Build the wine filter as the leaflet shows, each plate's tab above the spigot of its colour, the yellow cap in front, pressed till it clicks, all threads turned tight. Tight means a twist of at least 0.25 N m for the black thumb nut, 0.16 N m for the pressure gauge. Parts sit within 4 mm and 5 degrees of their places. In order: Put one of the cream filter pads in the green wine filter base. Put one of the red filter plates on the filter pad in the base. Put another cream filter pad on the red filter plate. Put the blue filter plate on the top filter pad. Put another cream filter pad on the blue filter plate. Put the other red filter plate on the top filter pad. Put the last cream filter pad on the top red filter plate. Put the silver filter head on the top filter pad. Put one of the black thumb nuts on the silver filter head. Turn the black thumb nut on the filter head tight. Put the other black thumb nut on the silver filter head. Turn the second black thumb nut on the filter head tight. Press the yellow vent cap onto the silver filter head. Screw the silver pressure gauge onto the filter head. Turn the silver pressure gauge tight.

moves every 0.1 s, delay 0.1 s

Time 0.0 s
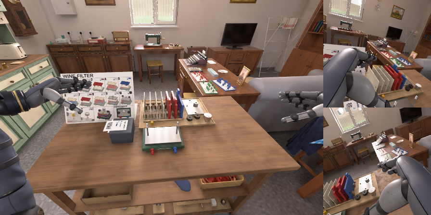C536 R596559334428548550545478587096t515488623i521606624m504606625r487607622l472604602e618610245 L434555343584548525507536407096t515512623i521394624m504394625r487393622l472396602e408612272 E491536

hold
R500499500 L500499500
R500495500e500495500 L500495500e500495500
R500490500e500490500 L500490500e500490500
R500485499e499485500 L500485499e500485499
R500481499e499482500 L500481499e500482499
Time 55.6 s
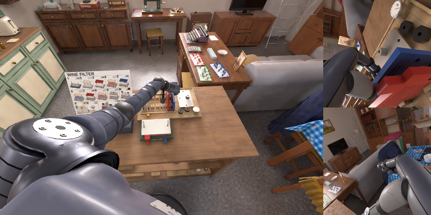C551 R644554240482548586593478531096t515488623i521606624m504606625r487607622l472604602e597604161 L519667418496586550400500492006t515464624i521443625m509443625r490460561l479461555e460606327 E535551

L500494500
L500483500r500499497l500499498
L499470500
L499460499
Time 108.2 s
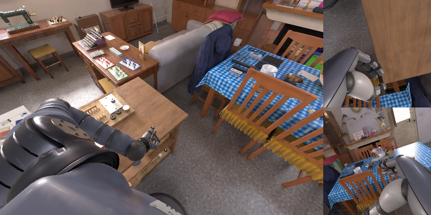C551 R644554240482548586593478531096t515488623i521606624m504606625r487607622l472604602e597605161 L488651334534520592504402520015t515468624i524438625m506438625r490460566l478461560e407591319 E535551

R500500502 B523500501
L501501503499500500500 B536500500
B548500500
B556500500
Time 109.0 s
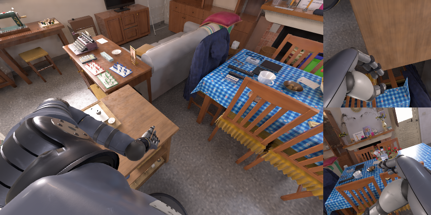C551 R644554240482548586593478531096t515488623i521606624m504606625r487607622l472604602e597604161 L488651334534521592504402521015t515468624i524438625m506438625r490460566l478461560e406591318 E535551

B541500500
B529500500
B515500500
hold
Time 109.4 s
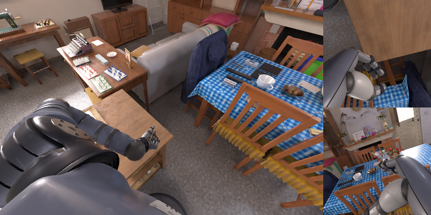C551 R644554240482548586593479531096t515488623i521606624m504606625r487607622l472604602e596604160 L488651333534521592504402521015t515468624i524438625m506438625r490460566l478461560e405590317 E535551

hold
hold
hold
hold
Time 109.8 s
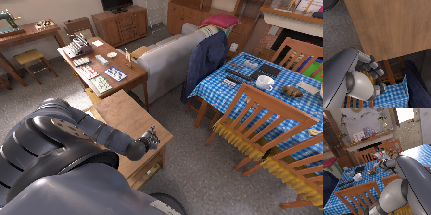C551 R644554240483548586593478531096t515488623i521606624m504606625r487607622l472604602e597604162 L488651334534521592504402521015t515468624i524438625m506438625r490460566l478461560e407591319 E535551

hold
hold
hold
R499501499 L499501499
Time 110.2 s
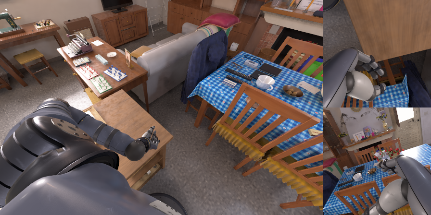C551 R644554240482548586593478531096t515488623i521606624m504606625r487607622l472604602e597604161 L488651334534521592504402521015t515468624i524438625m506438625r490460566l478461560e407591318 E535551

R500507500e500507500 L500507500e500507500
R501515501e501515500 L501515501e500515500
R501520501e501520500 L501520501e500521500
R500519500e501519500 L500519500e500520500
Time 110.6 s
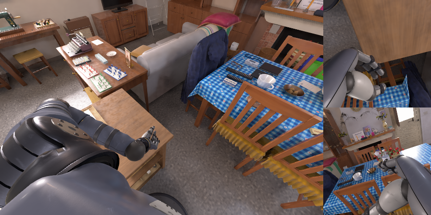C551 R644554240482548586593478531096t515488623i521606624m504606625r487607622l472604602e597605161 L488651334534521592504402521015t515468624i524438625m506438625r490460566l478461560e406591318 E535551

R499514499e501514500 L499514499e500515500
hold
L500501500
hold
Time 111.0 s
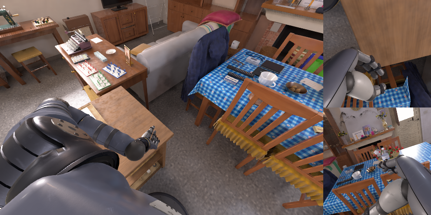C551 R644554240482548586593478531096t515488623i521606624m504606625r487607622l472604602e597604161 L488651334534521592504402521015t515468624i524438625m506438625r490460566l478461560e406591318 E535551

hold
hold
L499500500499496498500t500506500i500495500m500495500
R500500500 L499500500497492497500t500514500i500486500m500487500
L497500501496488495500t500515500i500485500m500486500
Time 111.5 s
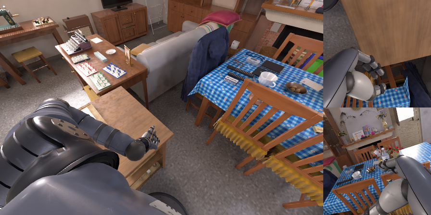C551 R644554240482548586593478531096t515488623i521606624m504606625r487607622l472604602e597604161 L488651334531521593501402522020t515471625i524436625m506435625r490460566l478461560e407591318 E535551

L495500503496485493500
L491501504495483493500
L487502506495482492500
L482502507495482492500
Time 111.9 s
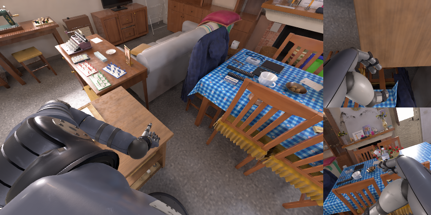C551 R644554240482548586593478531096t515488623i521606624m504606625r487607622l472604602e597604161 L484651335512526596487405527045t515483624i524423625m506423625r490460566l478461560e406592317 E535551

L479502508495483492500
L477502510496483492500
L475502511496483492500
L472502512496483491500
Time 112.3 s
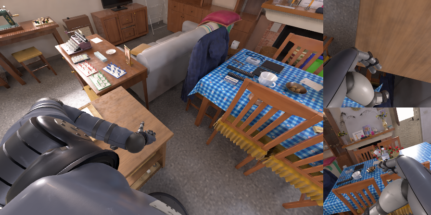C551 R644554240482548586593478531096t515488623i521606624m504606625r487607622l472604602e597604161 L474652339491532594468409528046t515484624i524423625m506423625r490460566l478461560e401586316 E535551

L469502512496483491500
L467502513496483491500
L466502514496483491500
L464502515496483491500
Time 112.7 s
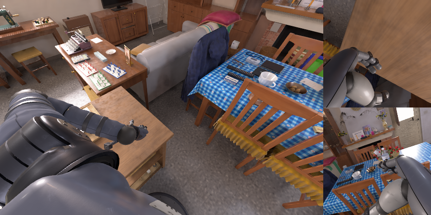C551 R644554240482548586593478531096t515488623i521606624m504606625r487607622l472604602e597604161 L460654344473540587450416522046t515484624i524423625m506423625r490460566l478461560e394573316 E535551

L463502515496483491500
L462502516496484491500
L461502516496484490500
L460502516497483490500
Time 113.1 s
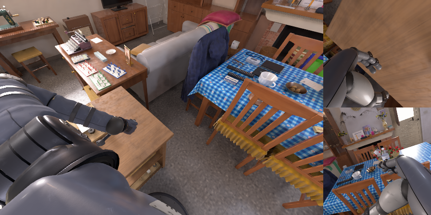C551 R644554240482548586593478531096t515488623i521606624m504606625r487607622l472604602e597604161 L444655350458549576435425513046t515484624i524423625m506423625r490460566l478461560e390557315 E535551

L460501516497483490500
L460501517496484490500
L460501517496484490500
L460502516496484490500
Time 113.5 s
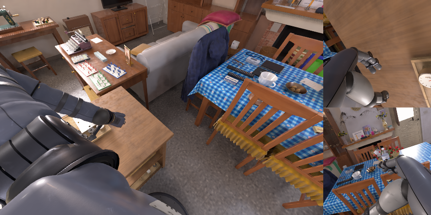C551 R644554240482548586593478531096t515488623i521606624m504606625r487607622l472604602e597604161 L426656357449560562423436499046t515484624i524423625m506423625r490460566l478461560e389545313 E535551

L461502516497484490500
L461502516497484490500
L462502515496484489500
L463501515496484489500
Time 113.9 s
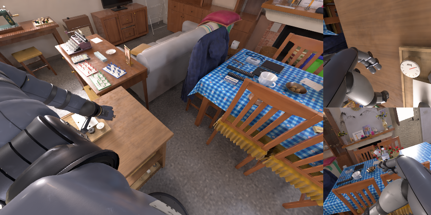C551 R644554240482548586593478531096t515488623i521606624m504606625r487607622l472604602e597604161 L409657362446571546416448482046t515484624i524423625m506423625r490460566l478461560e389539311 E535551

L465502515496484489500
L466503514496484489500
L467503513496485489500
L469503513496485489500
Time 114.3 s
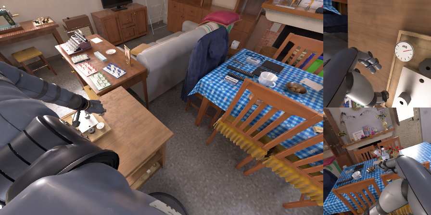C551 R644554240482548586593478531096t515488623i521606624m504606625r487607622l472604602e597604161 L395659368450582529415461465046t515484624i524423625m506423625r490460566l478461560e389539312 E535551

L471503512496485489500
L474504511495485489500
L477505510495485488500
L479506509495486488500
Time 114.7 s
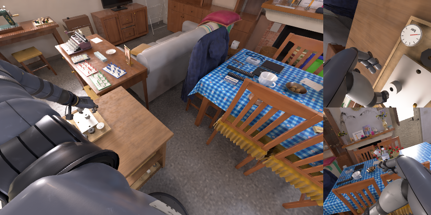C551 R644554240482548586593478531096t515488623i521606624m504606625r487607622l472604602e597604161 L383660372460591513419472449046t515484624i524423625m506423625r490460566l478461560e390544315 E535551

L482507508495486488500
L486507506494486488500
L489508504494487488500
L493507503496490491500
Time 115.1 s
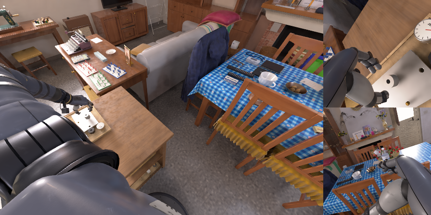C551 R644554240482548586593478531096t515488623i521606624m504606625r487607622l472604602e597604161 L377664375477597499427482434046t515484624i524423625m506423625r490460566l478461560e389555314 E535551

L496506502497493494500
L499502501498496497500
hold
hold
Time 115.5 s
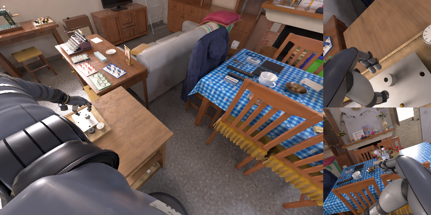C551 R644554240482548586593478531096t515488623i521606624m504606625r487607622l472604602e597604161 L375666375485599493432484429046t515484624i524423625m506423625r490460566l478461560e389560313 E535551

hold
L500507500
L500514500
L500518500
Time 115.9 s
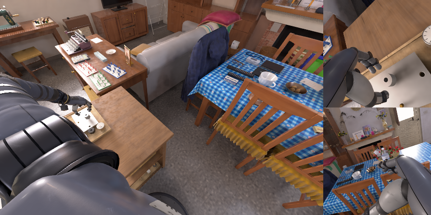C551 R644554240482548586593478531096t515488623i521606624m504606625r487607622l472604602e597604161 L375668375485599493432484429046t515484624i524423625m506423625r490460566l478461560e389563313 E535551

L500517501
L500516500
L500514500
L500509500
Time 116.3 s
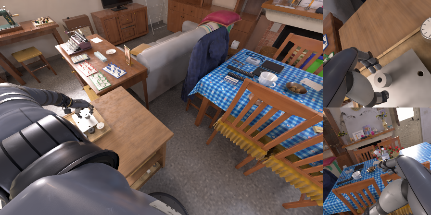C551 R644554240482548586593478531096t515488623i521606624m504606625r487607622l472604602e597604161 L375675375485599493432484429046t515484624i524423625m506423625r490460566l478461560e391572312 E535551

hold
hold
hold
Lt500493500i500504500m500505500
hold
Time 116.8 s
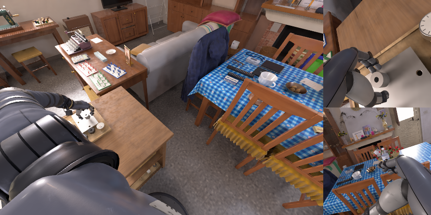C551 R644554240482548586593478531096t515488623i521606624m504606625r487607622l472604602e597604161 L375676375485599493432484429044t515483625i524423625m506424625r490460566l478461560e391573312 E535551

Li500504500
Lt500495500i500504500m500505500
Lt500496500i500504500
Lt500496500i500504500m500504500
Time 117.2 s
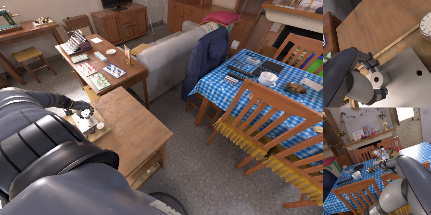C551 R644554240482548586593478531096t515488623i521606624m504606625r487607622l472604602e597604161 L375676375485599493432484429031t515475625i524429625m506430625r490460566l478461560e391573312 E535551

Lt500501500i500504500m500505500
Li500504500
Lt500494499i500501500m500502500
Lt501481495i499505498m500505497r500500498l501500498
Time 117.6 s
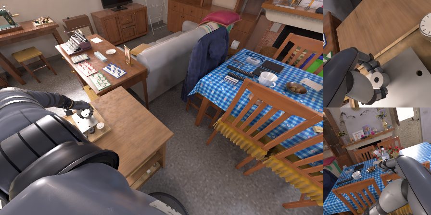C551 R644554240482548586593478531096t515488623i521606624m504606625r487607622l472604602e597604161 L375676375485599493432484429028t515476625i524432625m506433626r490460566l478461560e391573312 E535551

Lt503470490i498510497m499510495r500500497
Lt503469489i498513497m499512495l501500497
Li498514496m499513495r500500497
Lt503472490r500500497l501500498
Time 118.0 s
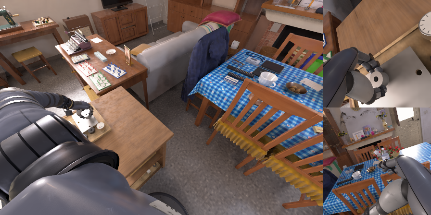C551 R644554240482548586593478531096t515488623i521606624m504606625r487607622l472604602e597604161 L375676375485599493432484429025t515472624i524432625m506433625r490460563l479461557e391573312 E535551

L500499501499499500500l500500498
Lm500513495r500500497l500500498
hold
Lr500499497l500499498
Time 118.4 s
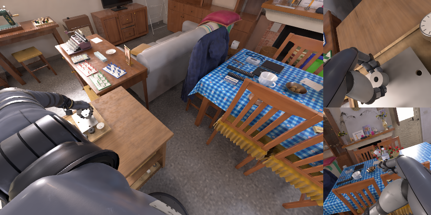C551 R644554240482548586593478531096t515488623i521606624m504606625r487607622l472604602e597604161 L375676375485599492432484428025t515473624i523432625m506433625r490460559l479460554e392573312 E535551

L500498500
L501496500
L501493500t503471489r499499498l500499498
L500489500
